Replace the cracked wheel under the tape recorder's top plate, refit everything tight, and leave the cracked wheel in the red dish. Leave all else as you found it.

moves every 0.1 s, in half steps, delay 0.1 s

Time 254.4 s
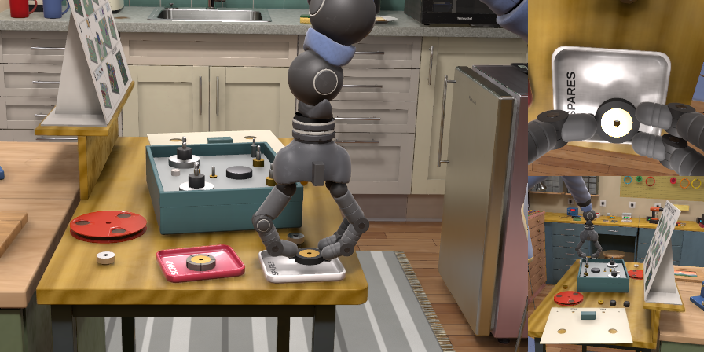C517 R518618547500600500599500515032t500471658i515527660m485526660e530477642

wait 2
R502476497500502500500
R502450497500506500500
R502422501500520500500e525462519
R499406504500536500500
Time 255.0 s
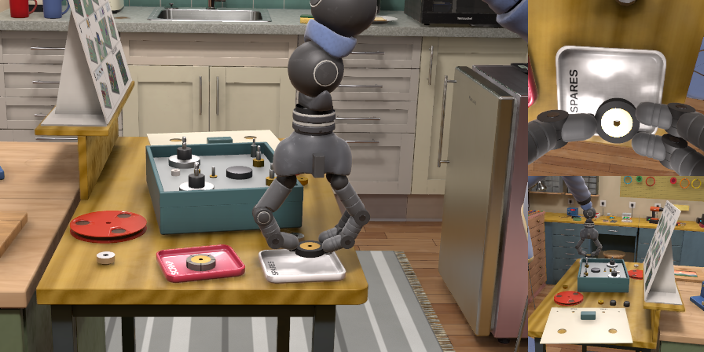C517 R518614547500600500599500513032t500471658i515527660m485526660e532474643

R489404521500542500500
R478416541500544500500
R466446567501544498500
R458472584503544500500e511498574
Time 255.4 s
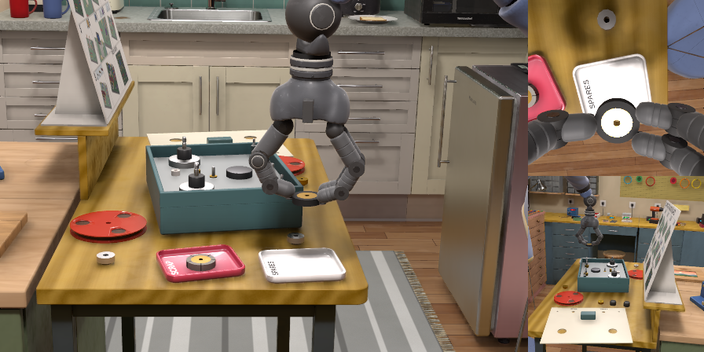C517 R516595552500600499599500485032t500471658i515527660m485526660e538466653

R452492592503544500500e507506576
R452496592502544501500e506510578
R452498592500542500500e504514576
R455498592500542500500e507516573
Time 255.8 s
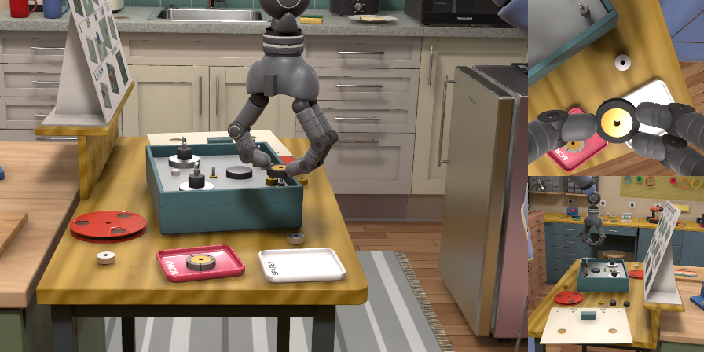C517 R506592570500600500589500454032t500471658i515527660m485526660e540467669

R454500593502544501500
R453498590502544501500
R452498589503542500500
R451498591503542500500e512516557
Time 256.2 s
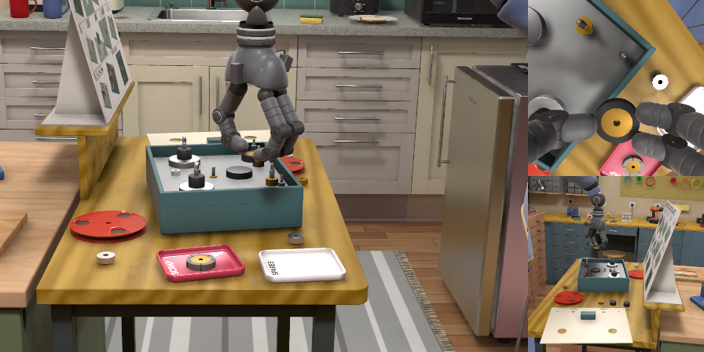C517 R496592590500600499570499429032t500471658i515527660m485526660e542471685

R452498592502544501500e515514557
R455498592502544501500e515516557
R458502584502542501500e508522549
R461512574502540501500e503526542
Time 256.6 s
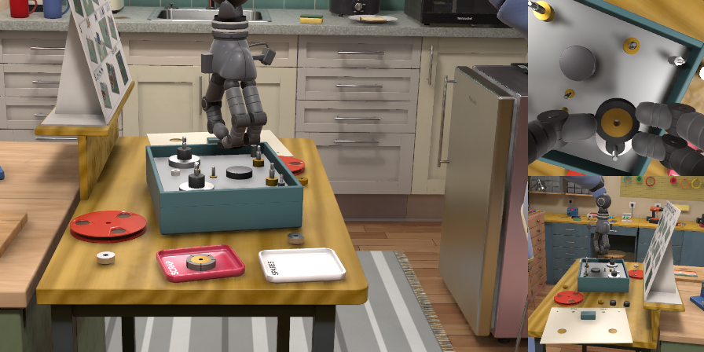C517 R485592610500600499545499410032t500471658i515527660m485526660e545474698

R471524554502534501500
R483534532502522501500
R493530512502512501500
R499520502
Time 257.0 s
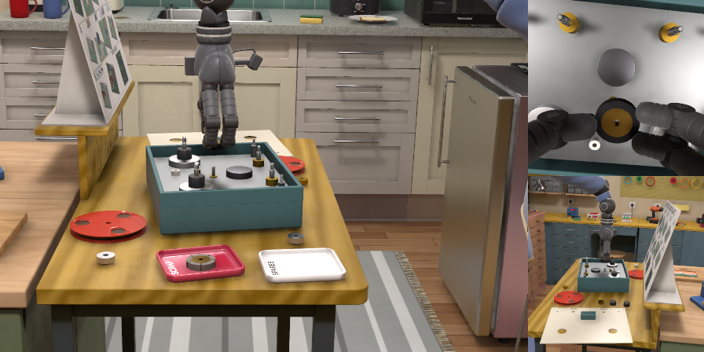C517 R479597623500600499522499402032t500471658i515527660m485526660e544479705

R502510497
hold
hold
hold
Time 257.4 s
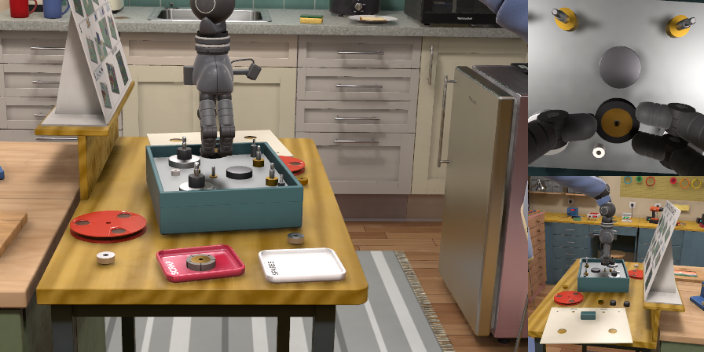C517 R478601623500600500520500402032t500471658i515527660m485526660e543481706

hold
hold
R501496496
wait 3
R501508498
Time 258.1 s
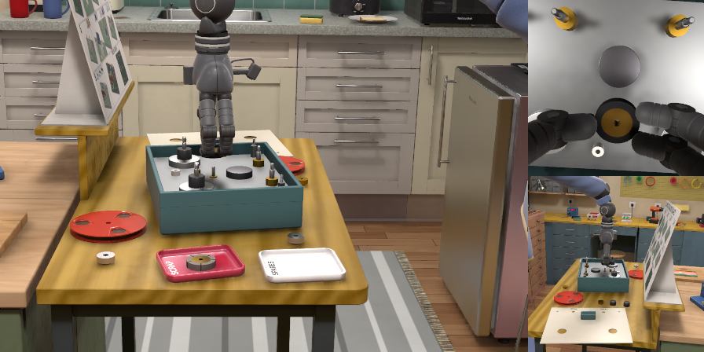C517 R478600623500600500520500402032t500471658i515527660m485526660e543481706

R502518497
R502520497
R501514498
hold
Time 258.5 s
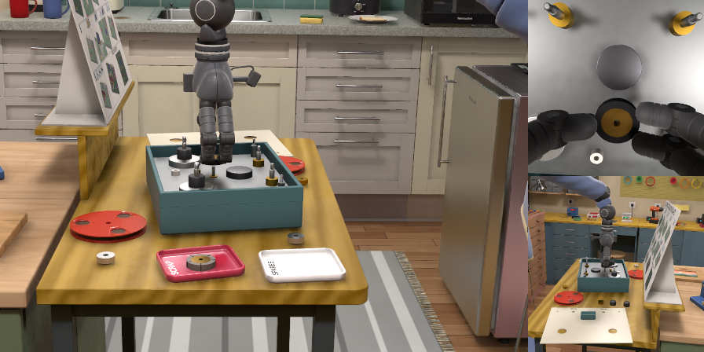C517 R478604623500600500520500402032t500471658i515527660m485526660e542483706

hold
R502498497
R502498497
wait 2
R501500498
R501504498
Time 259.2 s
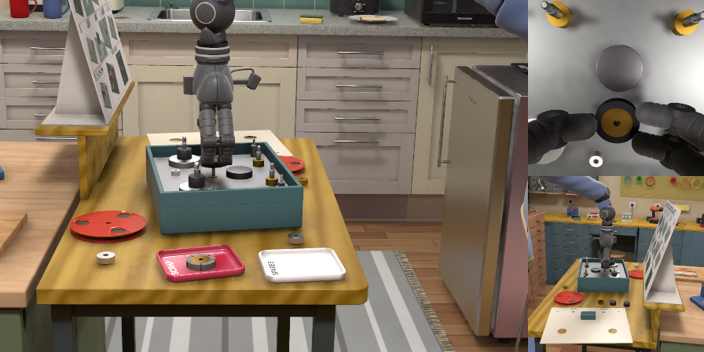C517 R478605623500600500520500402032t500471658i515527660m485526660e542484706

R502508497
R502508497
R502508497
R500508497
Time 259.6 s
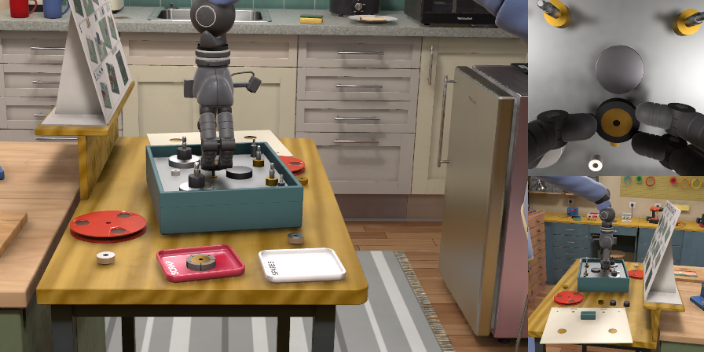C517 R478607623500600500520500402032t500471659i515527660m485526660e541485706

R500506497
R501506498
R501508498
R501508498
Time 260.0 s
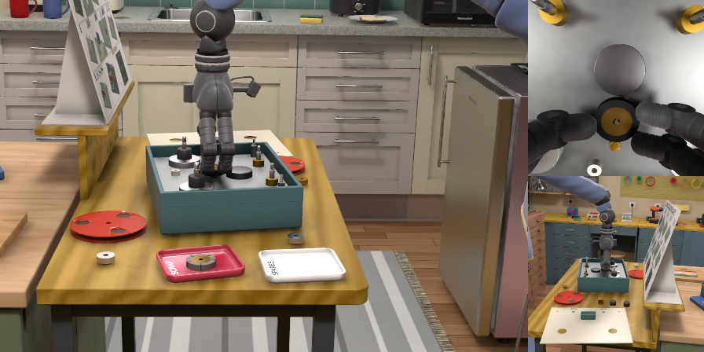C517 R478608623500600500520500402032t500471659i515527660m485525660e540486706

R502508497
R502508497
R501498498
R501496498
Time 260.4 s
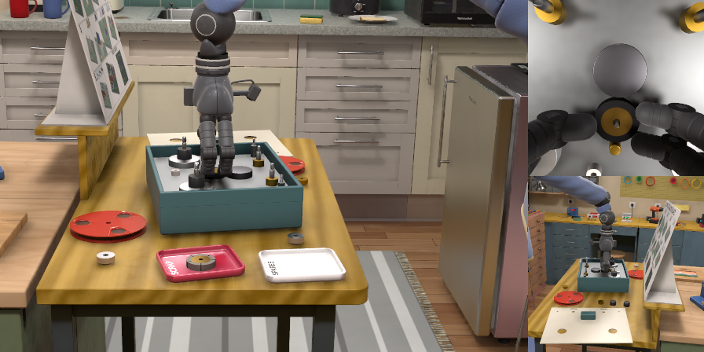C517 R478610623500600500520500402032t500471658i515527660m485525660e540487706

hold
hold
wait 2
R502494497t500502499i500498499m500498499
Rt500499500i500501500m500501500
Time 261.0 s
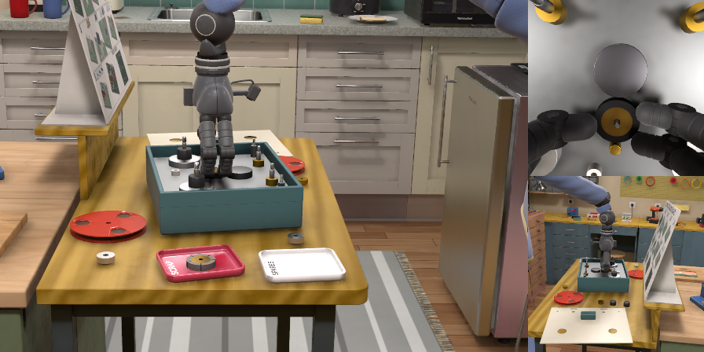C517 R478610623500600500520500402032t500471658i515527660m485525660e540487706

R501492498t500498500i500502500m500502500
R501484498t500497500i500504500m500504500
R501474498t500493500i500507500m500508500
R502466497
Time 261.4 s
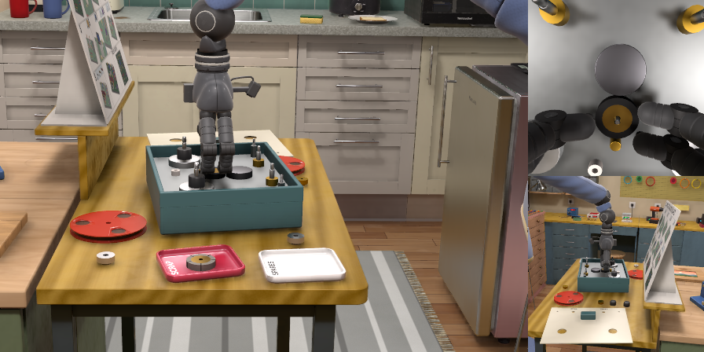C517 R478608623500600500520500402037t500469658i515530660m485528660e540486707

R502464497m500505500
R500474497
hold
hold
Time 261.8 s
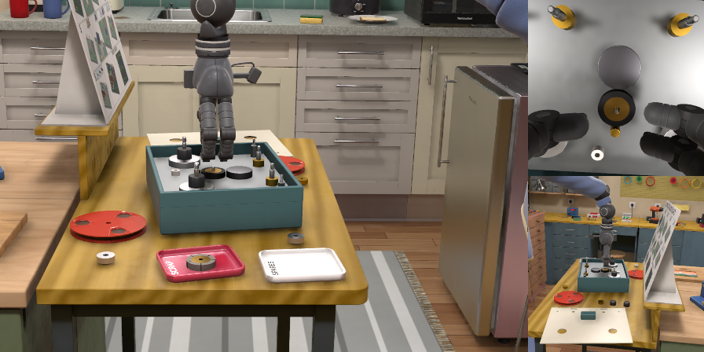C517 R478602623500600500520500402048t500464658i515534660m485534660e542483707

hold
R502476497t500504500i500496500m500496500
R501450498t500510500i500490500m500495500e515474494
R488424499500496500500i500495500e519460485
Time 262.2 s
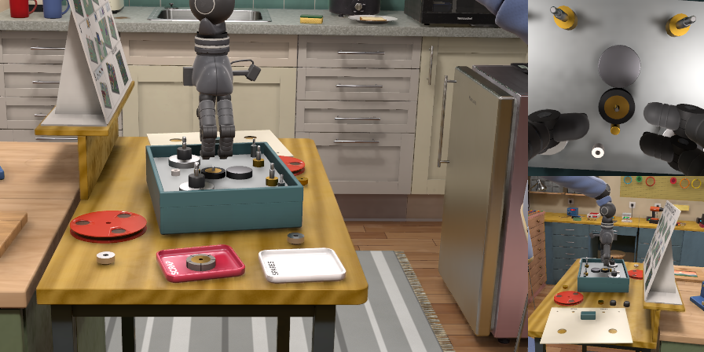C517 R478599623500600500520500402044t500466658i515533660m485532660e543483706

R470418500500490500500t500505500i500495500m500495500e514460475
R439446501500478500500t500503500i500497500m500495500e495478461
R418488502500470500500t500498500i500499500m500499500
R427536500502474501500t500500499i500497499m500499499
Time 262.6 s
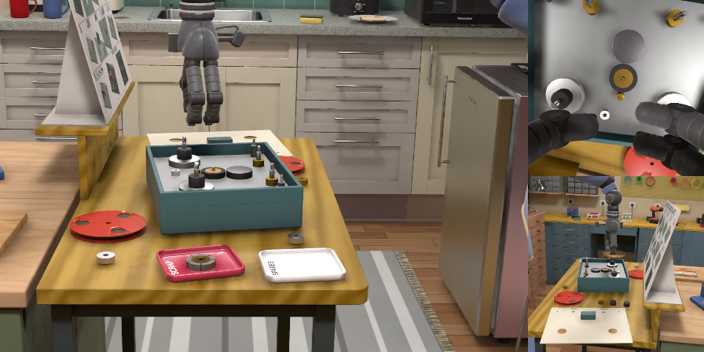C517 R469587624500600499531499405030t500473659i515526660m485526660e546475702

R454566500502486501500t500498500i500499500m500499500
R483568499502494501500t500502499i500497499m500497499
R497552500t500502501i500500501m500498501
R504526498t500502500i500498500m500499500e490516503
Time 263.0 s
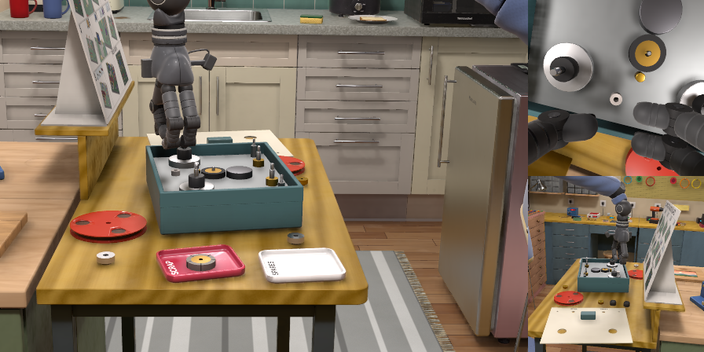C517 R460599624501600500540500408029t500473658i515524660m485525659e539481696

Rt500499501i500500501m500501501e496506499
Rt500500501m500500501
Rt500501500i500501500
R500502497t500504500i500497500m500496500
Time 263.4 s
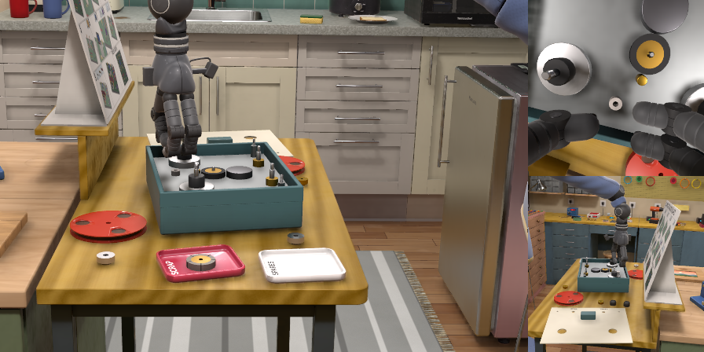C517 R460601624500600500540500408029t500473659i515524661m485525660e538483696

R500514497t500502499i500498499m500498499
R500528497t500503498i500496498m500497498
R500536497500502500500t500500499i500499500m500499500
R500534497t500502499i500498499m500498499
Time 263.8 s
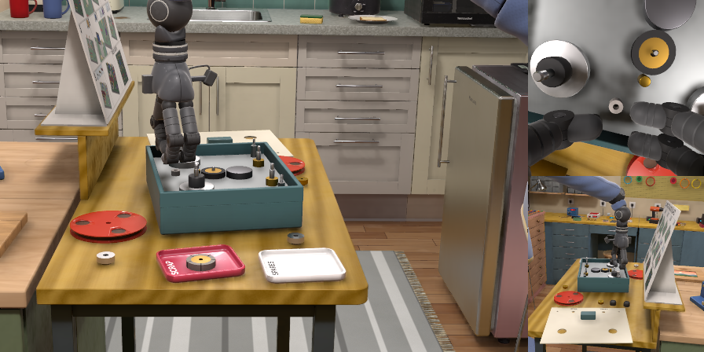C517 R460605624500600500540500408022t500477658i515521659m485522659e537485697

R501528498t500503499i500497499m500496499
R502518497500502500500t500500501i500500501m500500501
R502506497t500501500i500498500m500499500
Rt500499501i500501501m500501501
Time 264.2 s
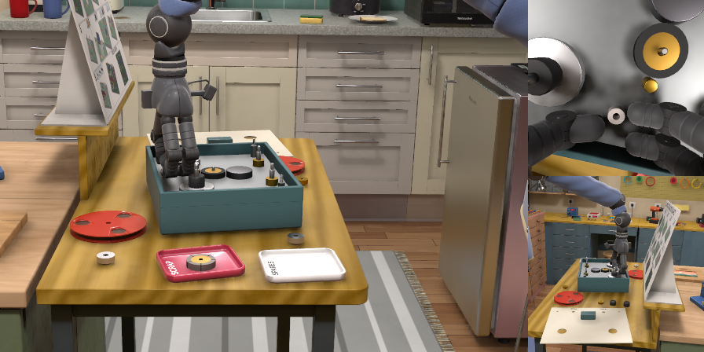C517 R460611624500600500538500408019t500478658i515520659m485520659e534489697

R501498498t500500501
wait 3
Rt500505500i500495500m500495500
hold
Rt500505500i500495500m500495500
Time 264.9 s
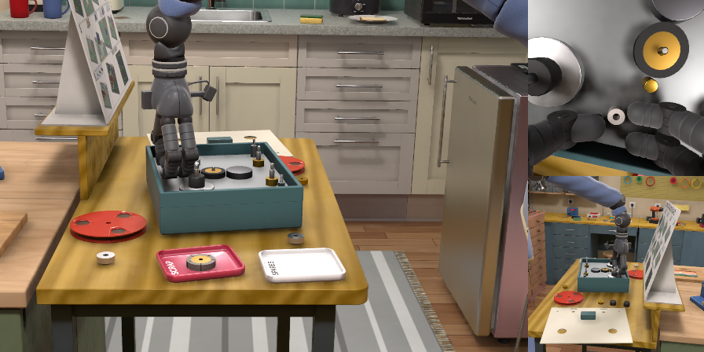C517 R460611624500600500538500408015t500480659i515518660m485518660e534489697

Rt500503500i500495500m500495500
Rt500503500i500495500m500495500
Rt500498500i500499500m500495500
Ri500501500m500495500
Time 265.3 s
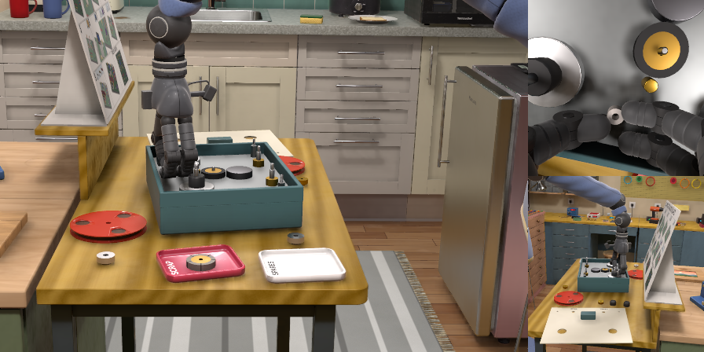C517 R460611624500600500538500408007t500483659i515514661m485512660e534489697

Rm500495500
Rt500502499i500498499m500500499
Rt500505499i500496499m500500499
Rt500506498i500495498m500500499
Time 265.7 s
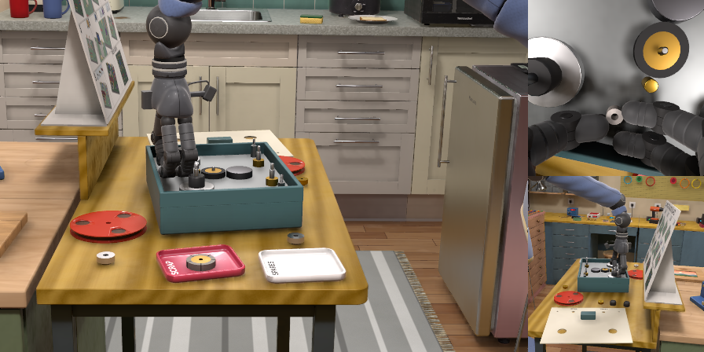C517 R460611624500600500538500408006t500483658i515514660m485509659e534489697

Rm500499499
Ri500494497m500498499
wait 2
R502480497
R502462497e510480497
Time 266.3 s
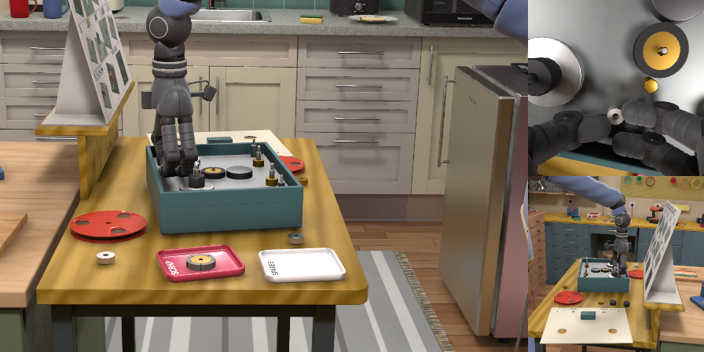C517 R460611624500600500538500408004t500484659i515514661m485507658e534489697

R502448497e514472495
R507448498500502500500e514474498
R517454498500504500500
R528460496500504500500
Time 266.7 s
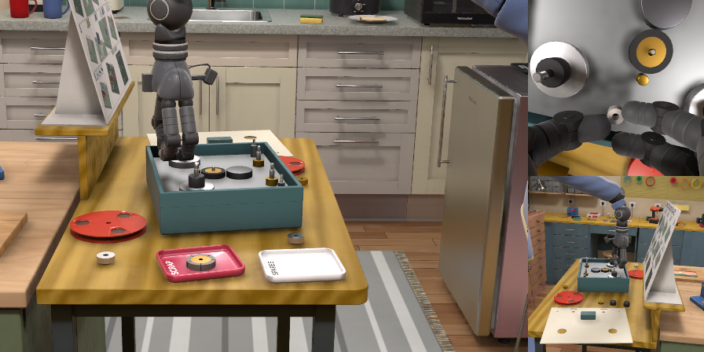C517 R460603624500600500538500407004t500484659i515514661m485507658e537484697

R540474493500504500500
R549486492500506500500
R552494492500506500500
R549496495501506498500
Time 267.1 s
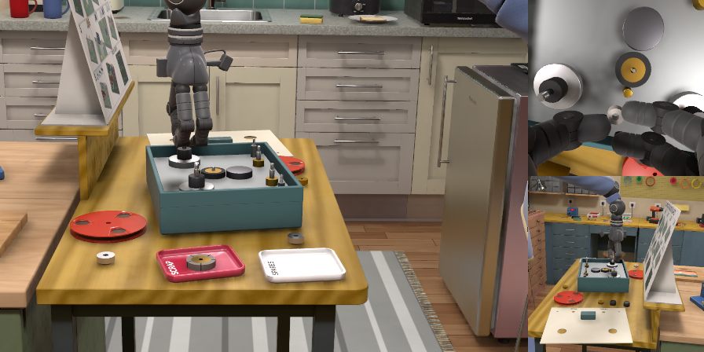C517 R468597623499600500534500406004t500484659i515514661m485507658e541480701

R540498493501506498500
R529498492e505498506
R516498495500502500500
hold
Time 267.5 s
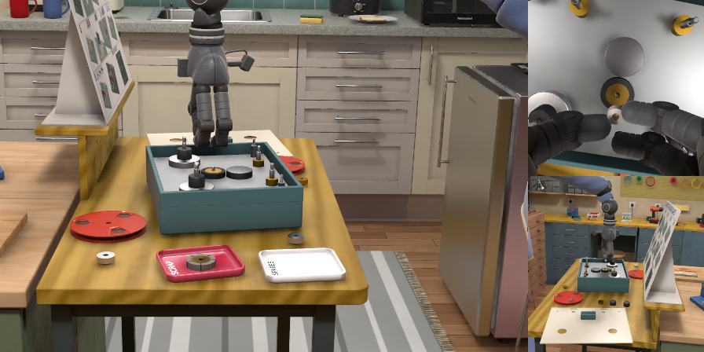C517 R476597622499600500531500405004t500484659i515514661m485507658e543480704

hold
hold
R501512498
R504524498
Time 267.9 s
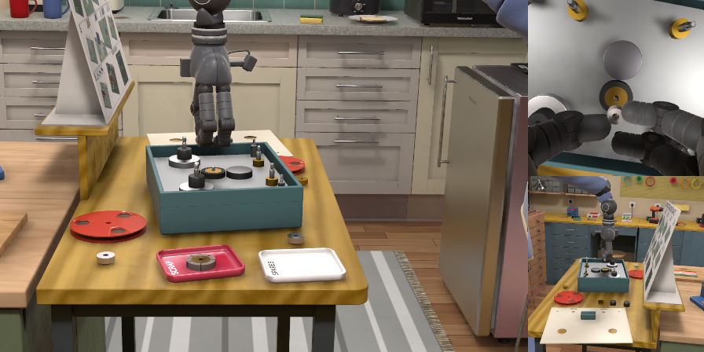C517 R477597622499600500530500405004t500484659i515514661m485507658e544479704

R504530498
R501526498
R501520498
R502514497
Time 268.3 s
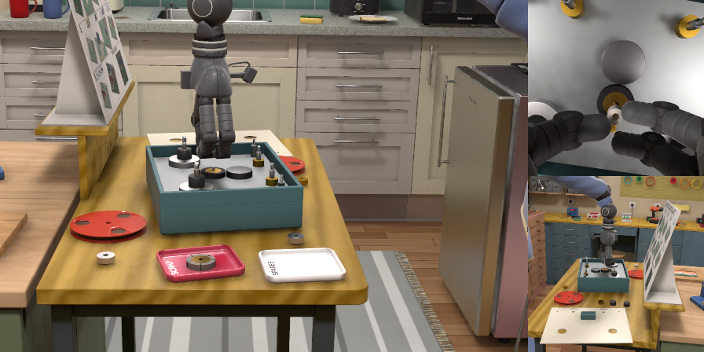C517 R477603622500600500530500405004t500484659i515514661m485507658e542483705

R502506497
hold
hold
R501498498
R501502498
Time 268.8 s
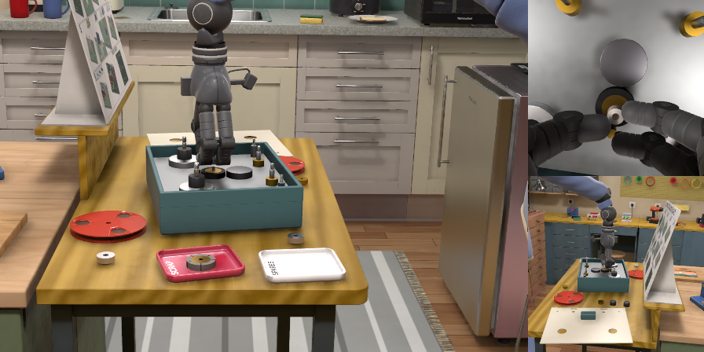C517 R477605622500600500530500405004t500484659i515514661m485507658e541484705

R501506498
R501508498
R502506497
R502506497
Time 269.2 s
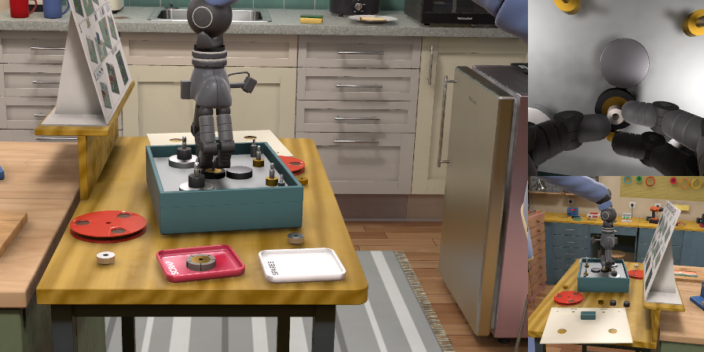C517 R477607622500600500530500405004t500484659i515514661m485507658e540485705

R502506497
R501506498
R501506498
R501498498
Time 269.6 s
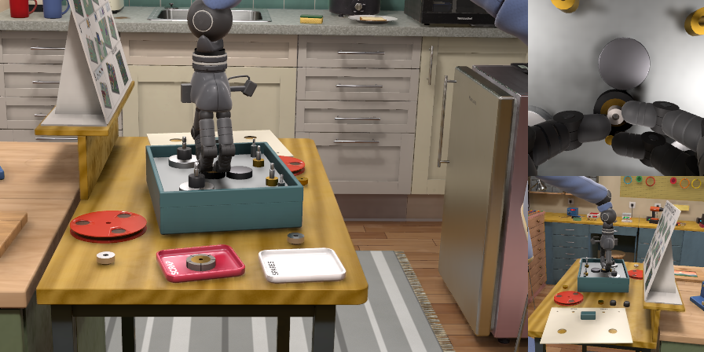C517 R477608622499600500530500405004t500484659i515514660m485507658e540486705

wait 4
Rt500503498i500496498
Rt500501500i500499500
Rt500499500i500501500m500501500
Rt500497500i500503500m500503500
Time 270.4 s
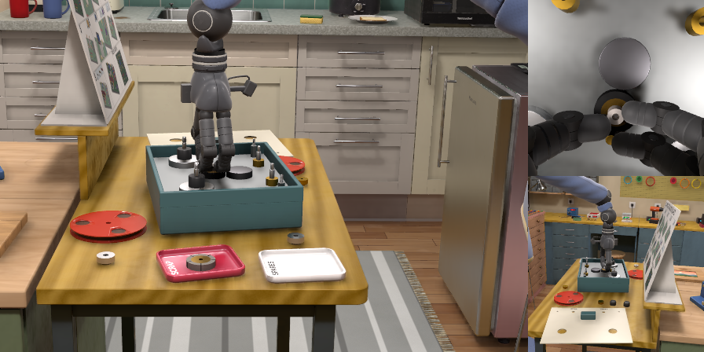C517 R477608622500600500530500405004t500484659i515514660m485507658e540486705

Rt500496500i500504500m500504500
Rt500495500i500505500m500506500
Rt500495500i500505500m500511501
R502496497t500497500
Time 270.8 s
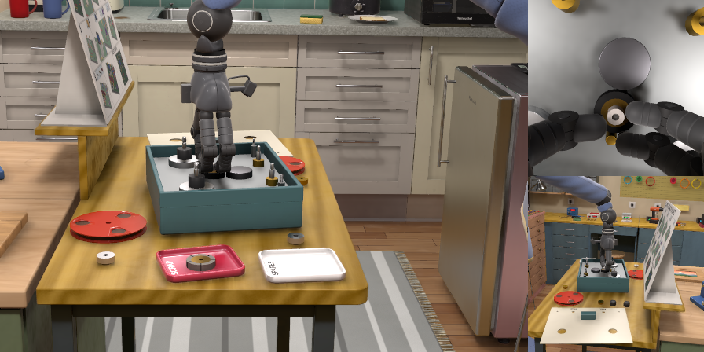C517 R477608622500600500530500405014t500479659i515519660m485512658e540486705

Rm500507502
hold
Rm500502501
hold
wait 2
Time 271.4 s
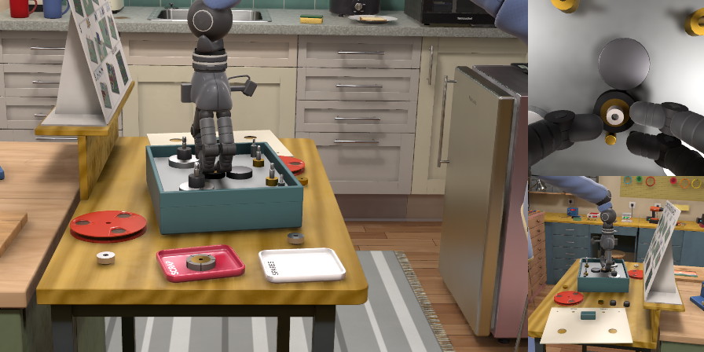C517 R477608622500600500530500405022t500477659i515521660m485521660e540486705

R501492498
R501488498
R501484498
R502484497
R505488494500498500500
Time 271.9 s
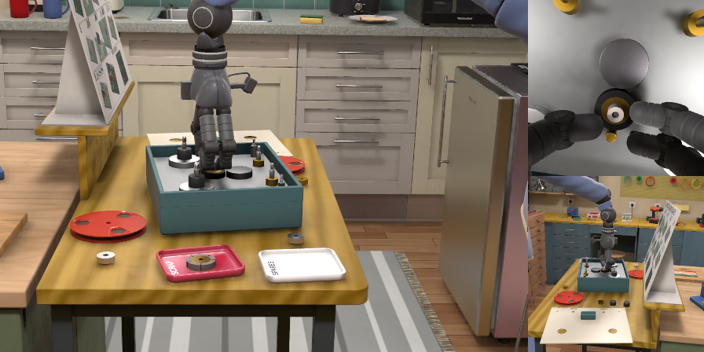C517 R477606622500600500531500405022t500477659i515521660m485521660e540485705

R507492490500496500500
R514496485500494500500
R518498483500492500500
R517500485500492500500
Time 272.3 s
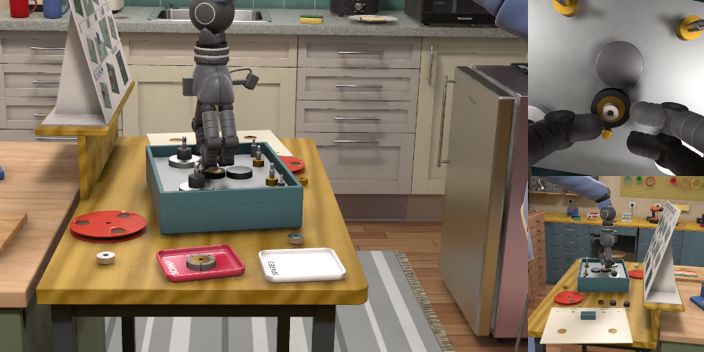C517 R478605621499600500533500406022t500477659i515521660m485521660e541484705

R510500490500494500500
R505498494
hold
hold
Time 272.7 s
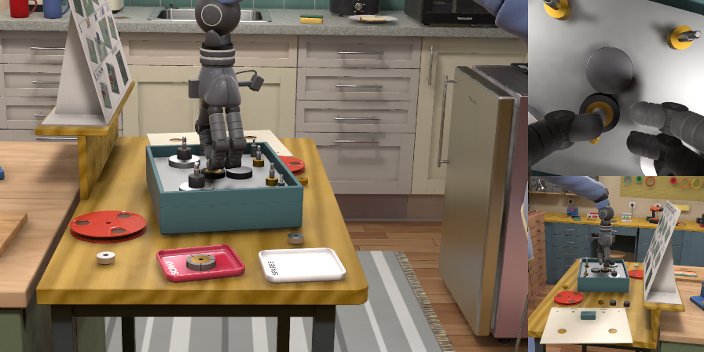C517 R480605619500600499537500407022t500477659i515521660m485521660e541484705

hold
R501502498
R501506498
R501508498
R502510497
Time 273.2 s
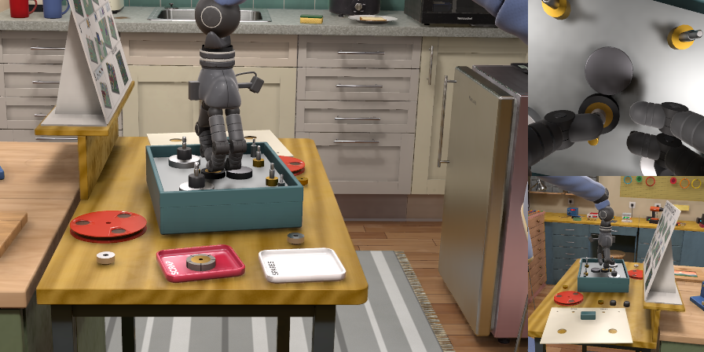C517 R480606619500600499537500407022t500477658i515521660m485521660e540485705

R502512497
R502514497501500498500
R502518497
R504518495t500499503e494510498
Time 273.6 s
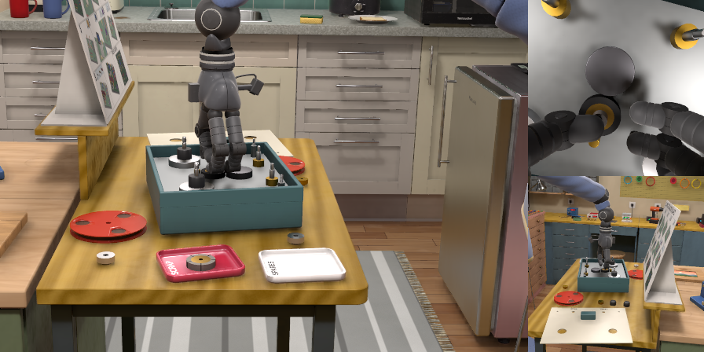C517 R480607619499600500537501407021t500478656i515521660m485521660e540485704

R504518495
Rt500498506
hold
hold
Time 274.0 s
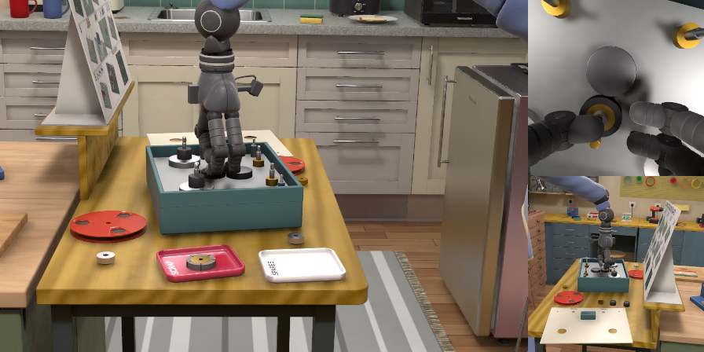C517 R480607619499600501536501407021t500478656i515521660m485521660e540485703

R505510494t500497507
R505502494
R504492495t500496507
R504486495
R502488497
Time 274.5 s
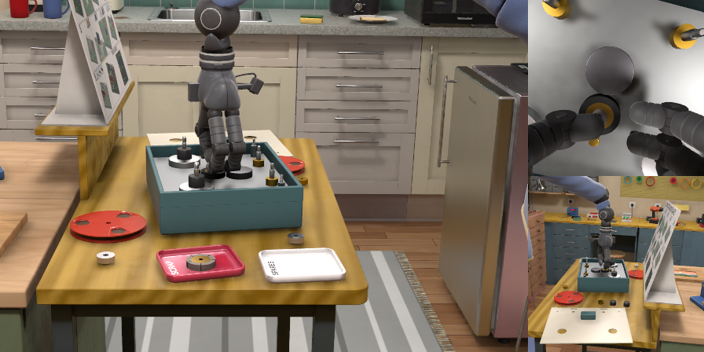C517 R480606619500600501537501407021t500478660i515521660m485521660e540484703

hold
Rt500501497
Rt500502496
R502494497t500499496i500503500m500503500
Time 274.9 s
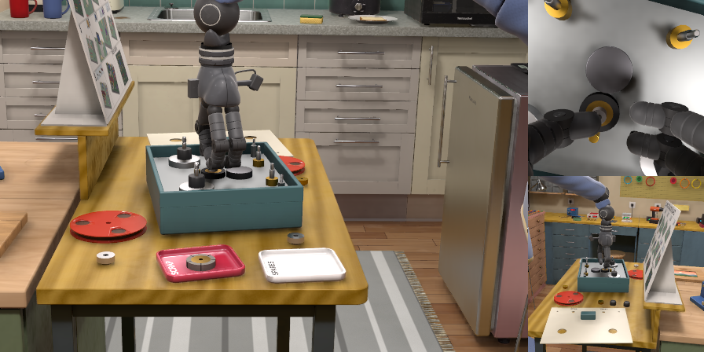C517 R480605619500600500537500407024t500475663i515521660m485521660e541484704

R502474497t500490499i500511500m500511500
R502452504t500490500
R501442531t500493500e530470520
R499446560500502500500t500498499e541474539
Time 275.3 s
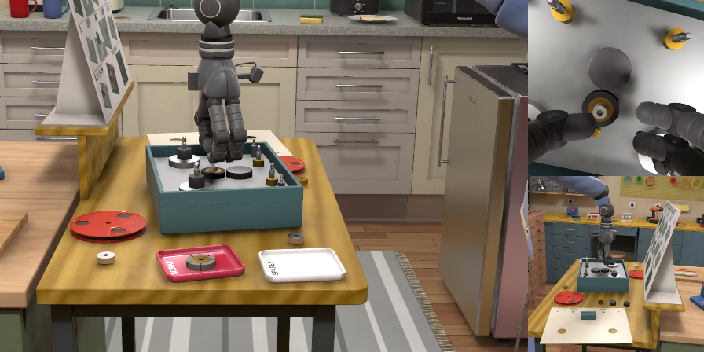C517 R480600619500600500537500407038t500469660i515529661m485529660e542482704

R499464587500504500500e543488556
R498486602500504500500e540504563
R497496606500504500500e540508563
R498498604502504501500
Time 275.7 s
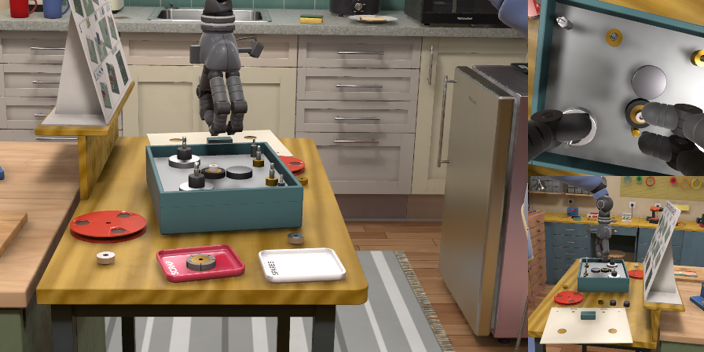C517 R480593636500600499535500406043t500467658i515532661m485532660e552478715

R499498603503506500500
R499498603
R498498604502504501500e539510550
R497496606502504501500e541508549
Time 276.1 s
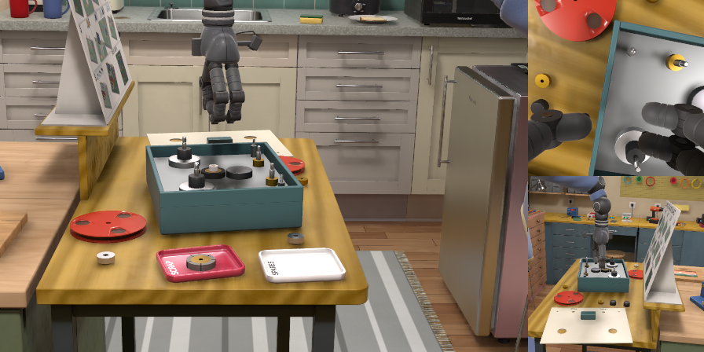C517 R479593658500600500532500405043t500467658i515532661m485532660e560480728

R497496606500506500500e539510545
R498498604
R498498604503504500500
R498496604503506500500
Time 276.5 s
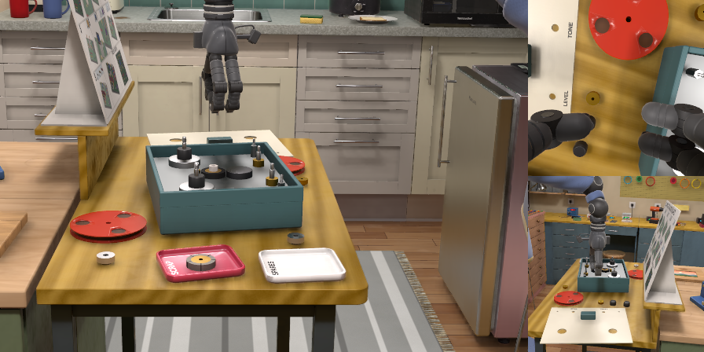C517 R478593681500600499529499404043t500467658i515532661m485532660e570482738

R500498606e532512534
R498500604502504501500e530512530
R498512602502504501500e524518528
R498528592502506501500
